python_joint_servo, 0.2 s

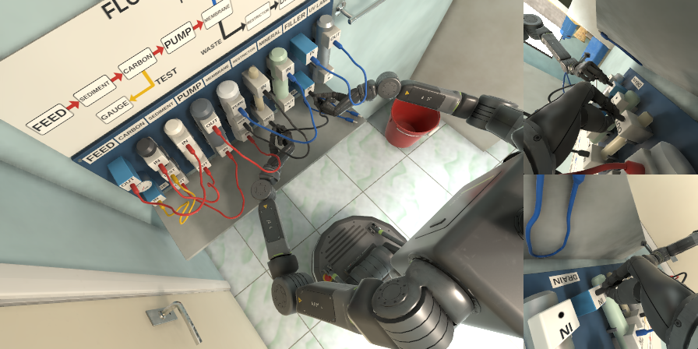R joints 26 39 -35 97 -100 36 22, 548 -134 142, 93 36 -1, -29 74 -61, 0, tips 12 43 124, 24 52 126, 6 52 126, -10 41 64, -22 40 58. L joints 25 25 -37 79 -46 35 -23, 556 56 136, 90 -40 19, 37 91 15, 0, tips 11 -43 122, 24 -48 125, 6 -57 127, -10 -41 64, -22 -40 57. Torso joints 379. Base. Camera 151 337 972, 35 -16 -92, -64 -76 -11
right.servo_j([0.462, 0.672, -0.613, 1.687, -1.744, 0.624, 0.391])
right.gripper.move(0.000)
right.move_thumb(0.012, 0.043, 0.124)
right.move_index(0.024, 0.052, 0.126)
right.move_middle(0.006, 0.052, 0.126)
right.move_ring(-0.010, 0.041, 0.064)
right.move_little(-0.022, 0.040, 0.058)
left.servo_j([0.445, 0.442, -0.639, 1.375, -0.798, 0.603, -0.395])
left.gripper.move(0.000)
left.move_thumb(0.011, -0.043, 0.122)
left.move_index(0.024, -0.048, 0.125)
left.move_middle(0.006, -0.057, 0.127)
left.move_ring(-0.010, -0.041, 0.064)
left.move_little(-0.022, -0.040, 0.057)
torso.move(0.379)
base.move(0.000, 0.000, 0.000)

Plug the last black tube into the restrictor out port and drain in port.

right.servo_j([0.502, 0.639, -0.617, 1.617, -1.735, 0.626, 0.361])
right.move_thumb(0.016, 0.051, 0.122)
right.move_index(0.022, 0.046, 0.124)
right.move_middle(0.006, 0.046, 0.124)
right.move_ring(-0.010, 0.041, 0.063)
right.move_little(-0.021, 0.040, 0.058)
left.servo_j([0.484, 0.417, -0.639, 1.314, -0.798, 0.608, -0.398])
left.move_thumb(0.015, -0.045, 0.123)
left.move_index(0.022, -0.044, 0.124)
left.move_middle(0.006, -0.047, 0.123)
left.move_ring(-0.010, -0.040, 0.064)
left.move_little(-0.021, -0.040, 0.057)
